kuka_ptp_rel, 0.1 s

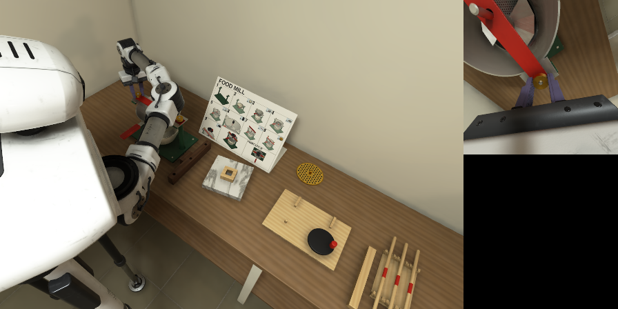R joints -42 100 -99 59 103 -87 6, 460 623 985, 0 0 -100, -100 -5 0, 27. Torso joints 677. Base. Camera 267 -420 1786, 38 52 -77, 86 -51 8

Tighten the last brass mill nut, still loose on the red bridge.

GRIP(46.5)
